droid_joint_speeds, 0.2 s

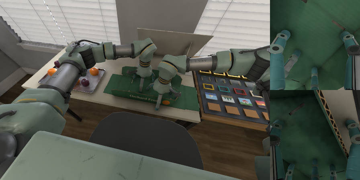R joints 94 21 -109 108 -118 85 125, 440 -58 13, 2 0 -100, -47 88 -1, 142, tips 0 -83 146, 72 41 146, -70 41 147. L joints 83 18 -90 86 -130 107 95, 519 51 25, -1 0 -100, 51 86 0, 132, tips 0 74 150, 65 -33 150, -64 -39 148. Torso joints 257. Base. Head 12 54. Camera 91 14 523, 58 12 -81, 20 -98 0

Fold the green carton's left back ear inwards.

[0.00, 0.00, 0.00, 0.00, 0.00, 0.00, 0.01, 0.06, 0.000, 0.006, 0.001, 0.000, 0.000, 0.000, 0.000, 0.000, 0.000, 0.34, 0.08, 0.17, 0.00, 0.26, 0.23, -0.12, 0.05, 0.000, 0.031, -0.013, 0.022, -0.032, -0.011, -0.030, -0.008, -0.008, 0.001, 0.000, 0.000, 0.00, 0.00, 0.00]
